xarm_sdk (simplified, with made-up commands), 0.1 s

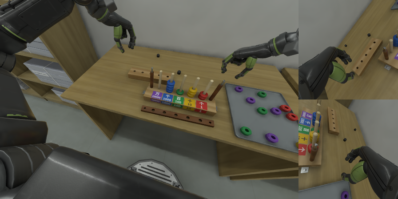R 574 -218 926, 0 2 -100, 53 85 2, 41, tips 15 19 124, 24 75 125, 7 75 125, -10 40 66, -21 39 60. L 516 252 1002, 2 -2 -100, -91 42 -3, 32, tips 15 -23 124, 24 -70 125, 6 -71 126, -10 -40 66, -21 -40 59. Base. Camera 95 22 1225, 60 18 -78, 29 -96 0
right.set_servo_cartesian([574.2, -217.7, 926.4, 178.9, -0.6, 148.0])
right.set_gripper_position(365)
right.move_thumb(14.7, 18.7, 124.3)
right.move_index(23.7, 74.9, 125.3)
right.move_middle(6.6, 75.0, 125.5)
right.move_ring(-9.8, 39.8, 66.4)
right.move_little(-20.9, 38.7, 59.8)
left.set_servo_cartesian([516.2, 252.1, 1001.9, -178.4, -0.2, -114.7])
left.set_gripper_position(284)
left.move_thumb(15.0, -23.3, 124.2)
left.move_index(24.1, -70.1, 125.3)
left.move_middle(5.9, -70.7, 125.5)
left.move_ring(-9.5, -40.4, 66.2)
left.move_little(-21.0, -39.6, 59.2)
base.move(0.0, 0.0, 0.0)

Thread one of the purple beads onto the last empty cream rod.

right.set_servo_cartesian([591.0, -260.5, 901.4, 179.2, -0.2, 151.5])
right.set_gripper_position(368)
right.move_thumb(14.8, 18.7, 124.3)
right.move_index(23.8, 74.9, 125.3)
right.move_middle(6.5, 75.1, 125.5)
right.move_ring(-9.9, 39.8, 66.3)
right.move_little(-20.7, 38.6, 59.8)
left.set_servo_cartesian([516.2, 252.4, 1001.3, -178.4, -0.3, -114.7])
left.move_thumb(15.3, -22.8, 124.5)
left.move_index(24.1, -70.7, 125.5)
left.move_middle(5.8, -70.9, 125.6)
left.move_little(-20.7, -39.6, 59.3)
